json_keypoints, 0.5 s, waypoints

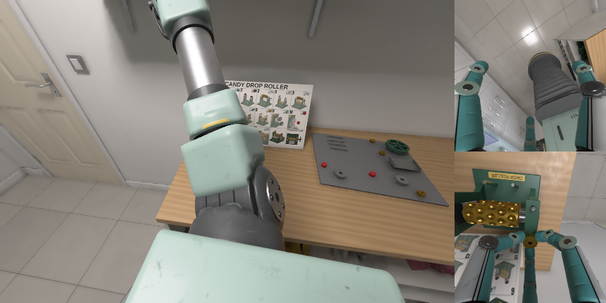R 230 -693 165, -1 1 -100, 90 -44 -1, 19, tips 0 -18 145, 15 8 146, -15 8 145. L 452 10 433, 0 0 -100, 0 -100 0, 142, tips 0 82 147, 71 -41 147, -71 -41 147. Base. Head -80 42. Camera 39 -86 581, 13 -73 -67, -98 -18 0
{"right": {"points": [230.2, -694.6, 284.6, 211.9, -684.8, 164.8, 247.1, -701.9, 164.5], "thumb": [0.0, -18.1, 145.2], "index": [15.2, 8.0, 145.6], "middle": [-15.4, 8.0, 145.0]}, "left": {"points": [452.1, 9.9, 553.0, 451.9, -70.9, 432.8, 451.9, 91.2, 433.1], "thumb": [0.0, 82.0, 146.6], "index": [71.1, -41.0, 146.5], "middle": [-71.1, -41.0, 146.5]}, "base": [0.0, 0.0, 0.000], "head": [-1.394, 0.734]}

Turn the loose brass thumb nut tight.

{"right": {"points": [230.8, -694.9, 286.9, 225.9, -682.3, 167.0, 235.5, -704.4, 166.8], "thumb": [0.0, -4.5, 138.3], "index": [-1.9, -1.1, 135.6], "middle": [0.4, -0.4, 136.1]}, "left": {"points": [452.6, 10.5, 552.6, 452.3, -70.4, 432.5, 452.3, 91.7, 432.8]}, "base": [-0.1, -0.1, 0.000], "head": [-1.392, 0.734]}
